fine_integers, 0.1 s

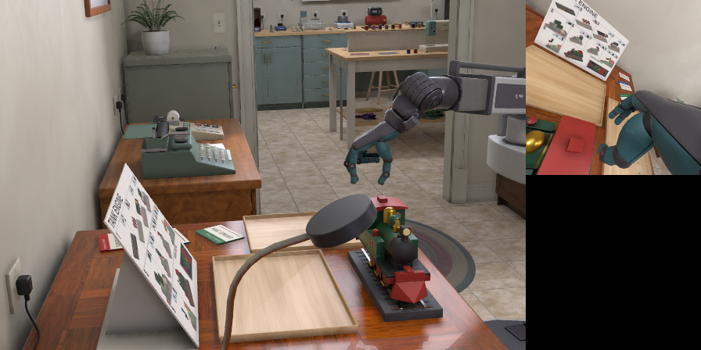R 642 252 217, 1 -2 -100, 89 -46 2, 45, tips 15 18 122, 24 79 123, 6 77 123, -9 31 78, -18 32 70. Base. Camera 1218 1713 659, -21 -94 -26, -97 23 -3
64179,25187,21748,26683,16163,64,4515,1509,1765,12234,2372,7903,12318,608,7658,12308,-861,3125,7817,-1825,3235,6988,0,0,0

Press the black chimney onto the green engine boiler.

64181,20393,19935,27073,15448,-49,4398,1509,1865,12234,2369,7608,12310,613,7649,12309,-860,3114,7783,-1805,3252,6999,-21,-10,0
